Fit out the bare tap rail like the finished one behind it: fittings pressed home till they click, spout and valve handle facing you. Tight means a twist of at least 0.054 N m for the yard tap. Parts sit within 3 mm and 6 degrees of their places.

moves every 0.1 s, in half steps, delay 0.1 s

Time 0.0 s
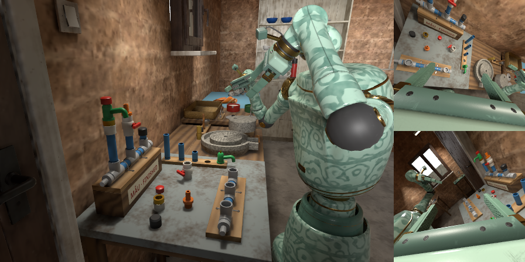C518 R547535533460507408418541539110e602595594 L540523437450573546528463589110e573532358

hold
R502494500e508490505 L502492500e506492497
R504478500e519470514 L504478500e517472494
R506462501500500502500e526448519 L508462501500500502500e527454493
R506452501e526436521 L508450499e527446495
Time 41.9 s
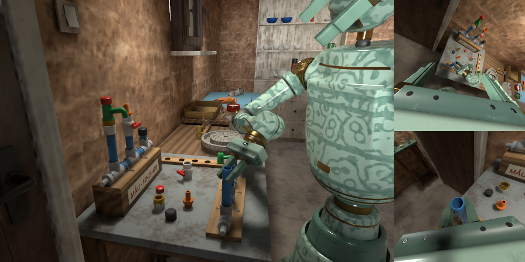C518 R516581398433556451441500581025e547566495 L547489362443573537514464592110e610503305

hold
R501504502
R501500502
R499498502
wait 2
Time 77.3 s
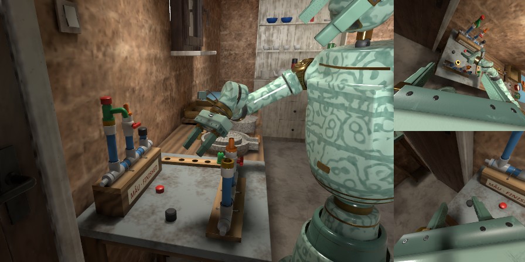C518 R490569414441567455439499579058e542558504 L547489362443573537514464592110e610503305

R457590521501488498500
R467598514502490501500
R482602503502490501500
R495600495500490500500
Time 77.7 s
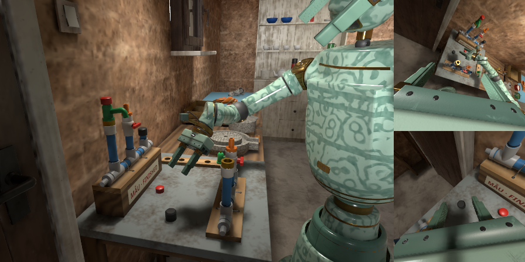C518 R481588417446569451432499574058e545562507 L547489362443573537514464592110e610503305

R501590488500492500500
R505574483500494500500
R506552485500496500500e514522481
R503530490
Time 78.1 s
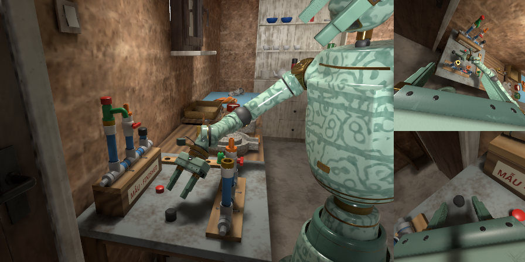C518 R480606414449569448428500570058e548567503 L547489362443573537513464592110e610503305

R501514496
hold
hold
hold
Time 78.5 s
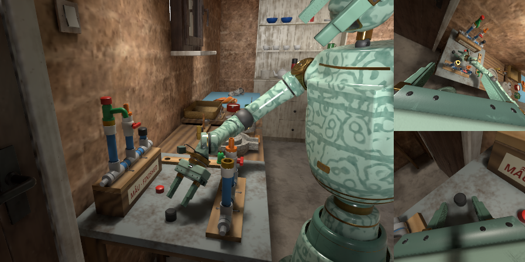C518 R481609414449569448428500569058e549568502 L547489362443573537514464592110e610503305

hold
R493514494499498502500
R487530486
R483540481498498499500
R481542478
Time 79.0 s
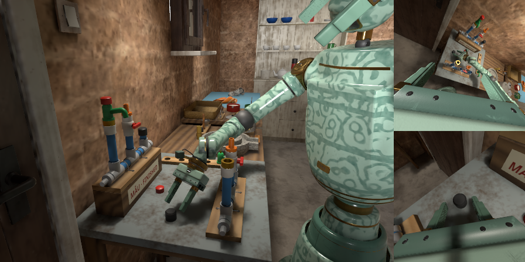C518 R478615411450568447427500568058e548568498 L547489362443573537513464592110e610503305

R484532481
R489520487
R495510495
hold
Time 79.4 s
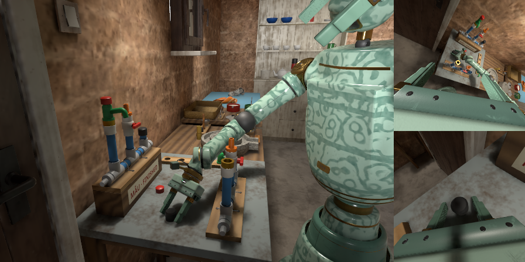C518 R475620408450568446427500568058e548568491 L547489362443573537514464592110e610503305

hold
R499500502500500500460
R499500502500500500460
R500500500500500500460
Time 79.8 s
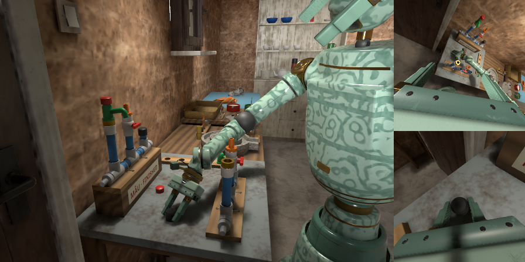C518 R475620408450568446427500568035e548568492 L547489362443573537514464592110e610503305

hold
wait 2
R501484502
R506464508500498500500
R515442523500494500500
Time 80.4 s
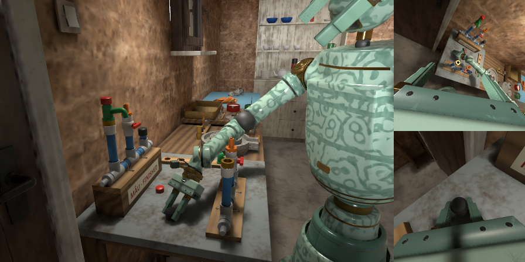C518 R475616408450568446427500568035e548567494 L547489361443573537514464592110e610503305

R522430541500490500500
R532426558498488499500
R540426567498484499500
R549434570498482499500e512474599
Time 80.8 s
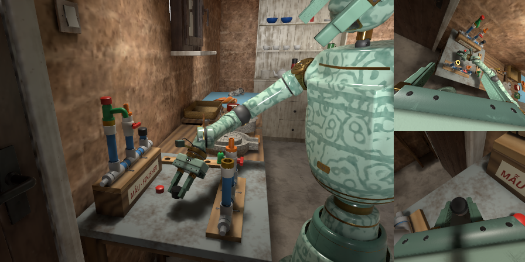C518 R482601420455567442421500561035e547563513 L547489362443573537514463592110e610503305

R557440572498480499500e521474597
R568452569498480499500e527472597
R580462564498482499500
R590472558498484499500
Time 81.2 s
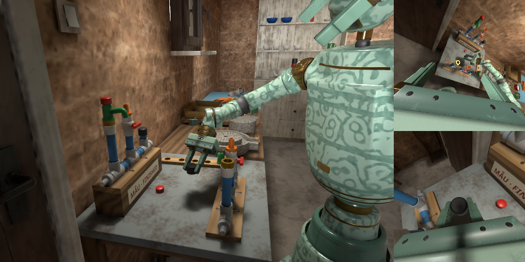C518 R497590435463567435413500550035e553557534 L547489362443573537514463592110e610503305

R596482551501486498500
R599488546501488498500
R600494542501490498500
R589498537501492498500
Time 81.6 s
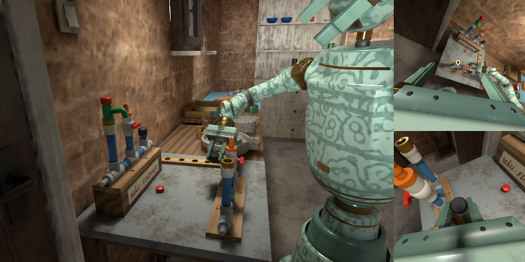C518 R518587446468567433409500542035e563551550 L547489362443573537514463592110e610503305

R577500529502494499500
R555502519
R534504511501498498500
R515502506
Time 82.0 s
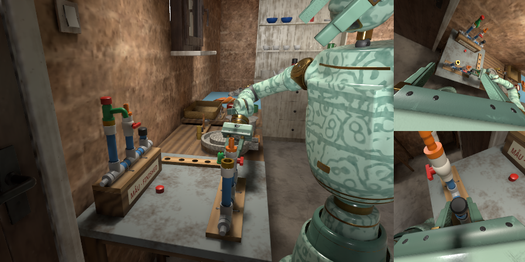C518 R531588451471568433408500540035e569548556 L547489362443573537514464592110e610503305

hold
hold
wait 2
R502502501
R501508502502500499500
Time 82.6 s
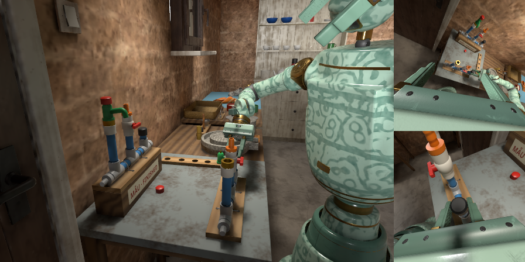C518 R531588451471568433408500540035e570547556 L547489362443573537514464592110e610503305

R501518504
R501526502
R502530501
R502532501
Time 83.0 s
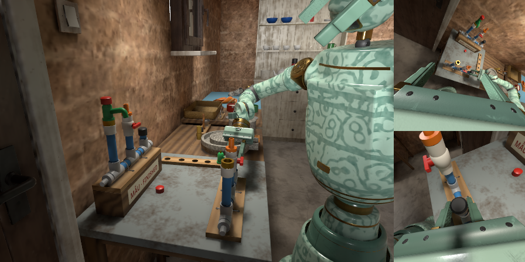C518 R531594451472569433408501540035e570549556 L547489362443573537514464592110e610503305

R502526501
R502516501
R501516502
R501520502
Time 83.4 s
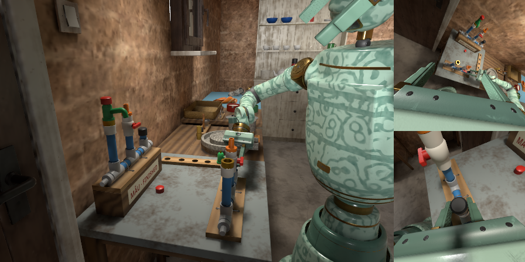C518 R531596451471568433408500540035e571551556 L547489362443573537514464592110e610503305

R502522501
R502526501
hold
R504528501
R502520501
R502510501
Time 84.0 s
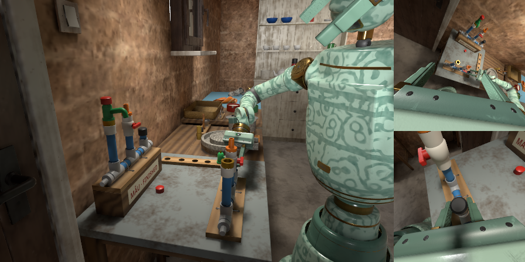C518 R531596451471567432408500540035e571551556 L547489361443573537514464592110e610503305

R502504501
hold
hold
hold
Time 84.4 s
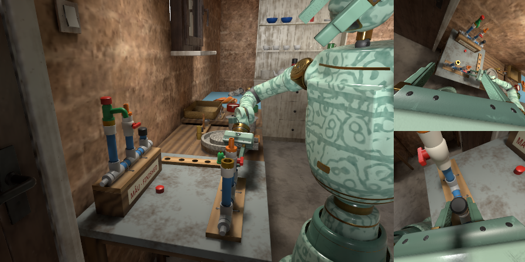C518 R531596451471568433408500540035e571551556 L547489362443573537514464592110e610503305

hold
R502502501
R502500501
R502498501
hold
hold
R502498501502500499523
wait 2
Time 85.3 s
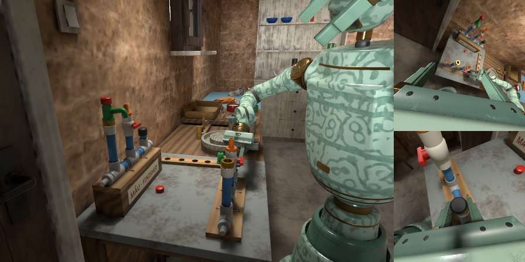C518 R531596451471569433408500540058e571550556 L547489362443573537514464592110e610503305

hold
R503490505
R504476509501502498500
R504460524507506496500
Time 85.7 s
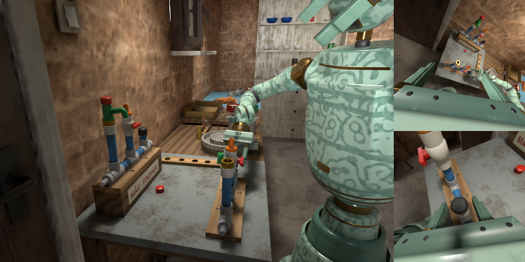C518 R532595452472569434408500540058e571549557 L547489362443573537514464592110e610503305

R502444544517508492500
R501442558524512488500
R495450565527520487500
R488462565527528485500
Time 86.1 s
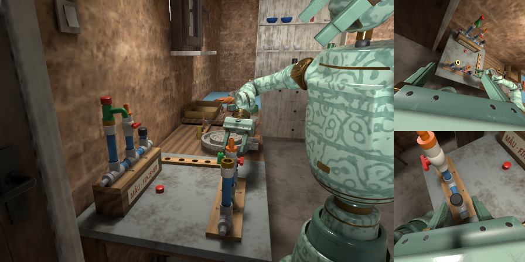C518 R532584462471579446412501548058e571538561 L547489362443573537514464592110e610503305

R484476564526534482500
R483490562523538484500
R482500559521544483500
R483512555518548480500
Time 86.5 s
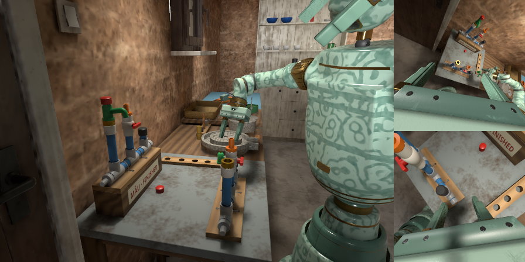C518 R528579476471591469428500569058e569533561 L547489362443573537514464592110e610503305

R485520554516552480500
R488528553514556479500
R492534552512558478500
R498542551510560478500
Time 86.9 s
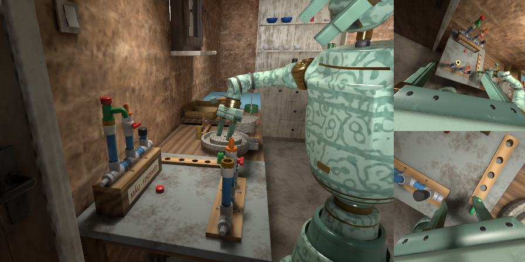C518 R525584488478597490462501592058e567534559 L547489362443573537514464592110e610503305

R501546550506560477500
R506546547504556476500
R510542540501550480500
R509532529500538485500
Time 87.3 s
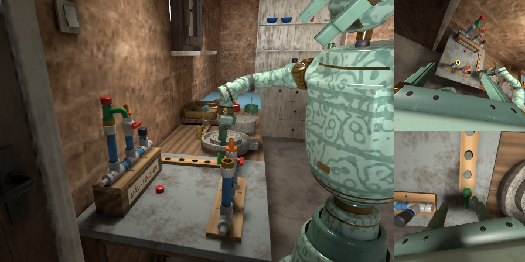C518 R526594498494600501504500600058e567535559 L547489362443573537514464592110e610503305

R505522518501524490500
R504512507500512494500
hold
R502500501
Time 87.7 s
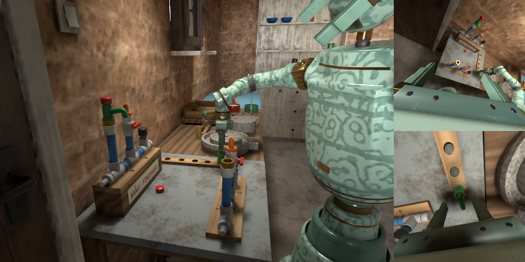C518 R527599502501600501521499598058e568535560 L547489362443573537514464592110e610503305

hold
hold
hold
R498514501500500500487
R497532503
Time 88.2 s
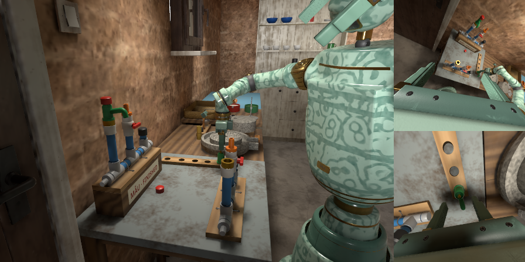C518 R527600502501600501521499598056e568536560 L547489362443573537514464592110e610503305

R497546503499498502500
R498550501
R500542500
R502526501
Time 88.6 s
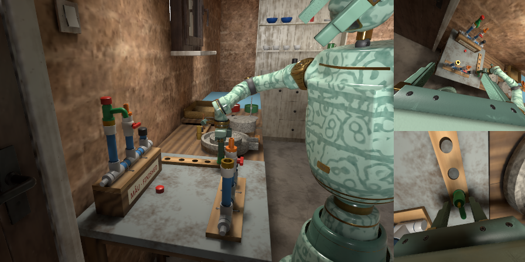C518 R526610502500600500520500598045e568540558 L547489362443573537514464592110e610503305

R502512501
hold
R500500500
R500500500500500500460
R500500500500500500460
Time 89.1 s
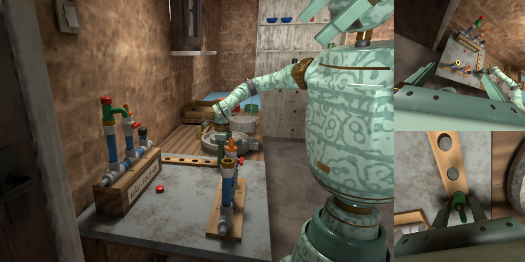C518 R526612502500600500520500598045e568540558 L547489362443573537514464592110e610503305

R502498501500500500467
hold
hold
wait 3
R500484500
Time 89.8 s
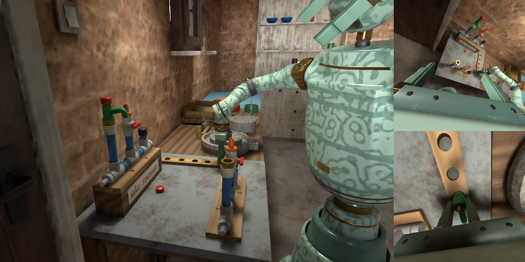C518 R526612502500600500520500598027e568540558 L547489362443573537514464592110e610503305

R498468499
R498462493
R497460482500498500500
R495450465500496500500
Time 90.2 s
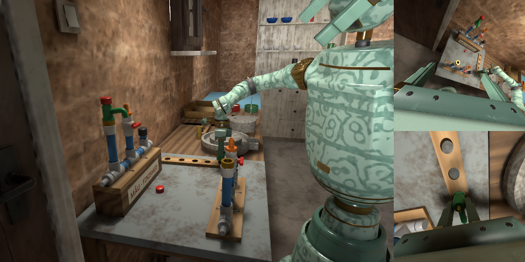C518 R526605501500600500520500598027e567538558 L547489362443573537514464592110e610503305

R491438450500494500500
R490430439500494500500
R489422433500494500500
R488420430500494500500
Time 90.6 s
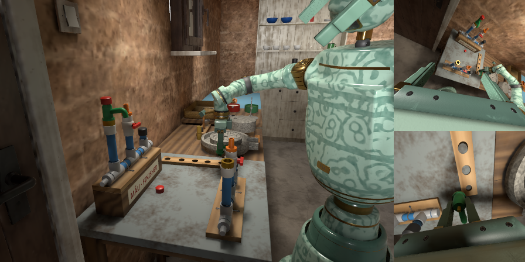C518 R524591490500600500516500599027e557536551 L547489362443573537513464592110e610503305

R488420430498494499500
R491420429499494498500
R493422428501492498500
R491424427500492500500
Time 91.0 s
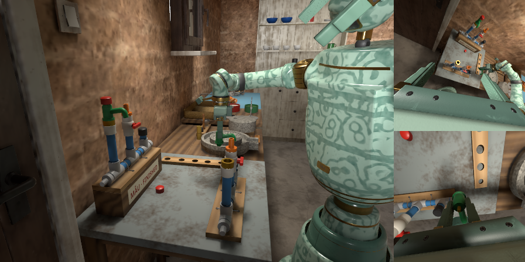C518 R521573474500600500511500599027e545529539 L547489362443573537513464592110e610503305

R492426425499494502500
R494428424500492500500
R495430420498490499500
R495438414498490499500
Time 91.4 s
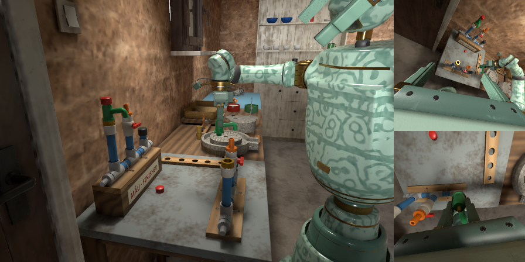C518 R520557457500600501504499600027e536517523 L547489362443573537513464592110e610503305

R496446410500490500500
R499458406499488502500
R500468402498484501500
R501486399498482501500
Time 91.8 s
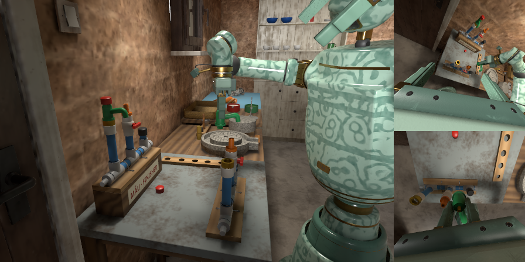C518 R519547437500600501495499600027e532509502 L547489361443573537513464592110e610503305

R503502397498482501500
R503520399498482501500
R504532404498482499500
R504538418500484500500
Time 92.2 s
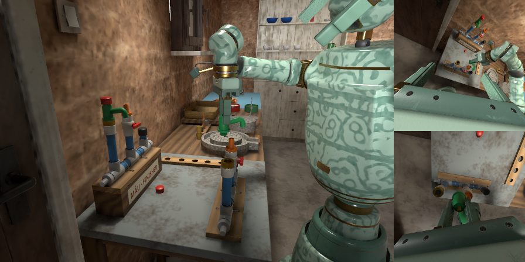C518 R519548414501600501481500598027e533512480 L547489361443573537513464592110e610503305

R503540435499486502500
R503532457498490501500
R502520478
R500512492498498501500
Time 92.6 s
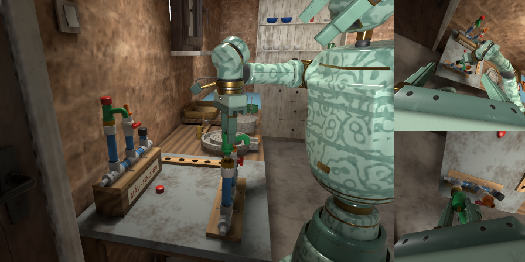C518 R520555401500600501473499596027e536517469 L547489361443573537513464592110e610503305

hold
hold
hold
hold
R501506502
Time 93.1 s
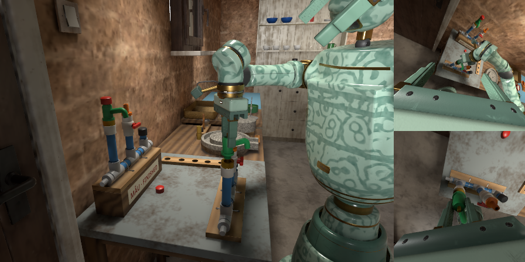C518 R520556401500600500472500596027e536518469 L547489362443573537514464592110e610503305

R501512502
R500514500
R500510500
R502504501
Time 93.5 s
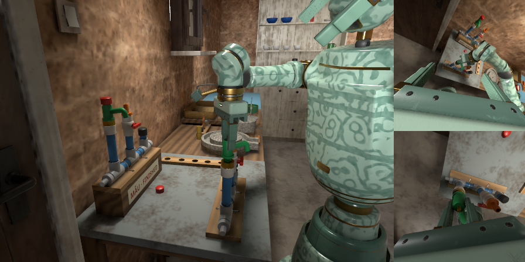C518 R519559401500600500472500596027e535520469 L547489362443573537514464592110e610503305

hold
hold
hold
R500500500
R500502500
